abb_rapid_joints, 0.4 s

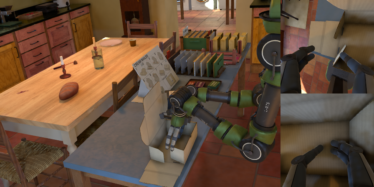R joints -8 6 91 44 -80 86, 552 -68 23, 28 11 -95, 9 -99 -9, 18, tips 0 -19 146, 12 17 146, -12 15 145. L joints -15 4 113 16 -99 111, 498 131 115, 18 35 -92, 12 -94 -33, 66, tips 0 42 145, 12 -40 147, -12 -41 147. Torso joints 625. Base. Camera 49 1240 915, 42 -81 -41, -90 -42 -11
T_ROB_R: MoveAbsJ [-8.1,5.9,90.8,44.5,-79.7,86.2], vmax, fine, tool0;
T_ROB_R: g_MoveTo 17.6;
T_ROB_R: Set_thumb [0.0,-18.6,145.7];
T_ROB_R: Set_index [11.5,17.3,146.3];
T_ROB_R: Set_middle [-11.5,14.8,145.3];
T_ROB_L: MoveAbsJ [-15.4,3.6,113.0,15.6,-98.6,111.0], vmax, fine, tool0;
T_ROB_L: g_MoveTo 66.2;
T_ROB_L: Set_thumb [0.0,42.5,145.4];
T_ROB_L: Set_index [11.5,-40.4,147.0];
T_ROB_L: Set_middle [-11.5,-41.2,147.1];
Set_torso [624.6];
Set_base [0.0,0.0,0.0];

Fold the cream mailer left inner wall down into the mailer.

T_ROB_R: MoveAbsJ [-7.9,5.8,89.0,45.3,-78.5,84.7], vmax, fine, tool0;
T_ROB_R: g_MoveTo 28.3;
T_ROB_R: Set_thumb [0.0,-18.9,145.7];
T_ROB_R: Set_index [11.5,17.7,146.4];
T_ROB_R: Set_middle [-11.5,34.8,152.3];
T_ROB_L: MoveAbsJ [-8.8,-2.2,116.7,14.2,-82.3,98.6], vmax, fine, tool0;
T_ROB_L: g_MoveTo 66.5;
T_ROB_L: Set_thumb [0.0,42.1,145.4];
T_ROB_L: Set_index [11.5,-40.7,147.0];
T_ROB_L: Set_middle [-11.5,-41.7,147.0];
Set_torso [623.6];
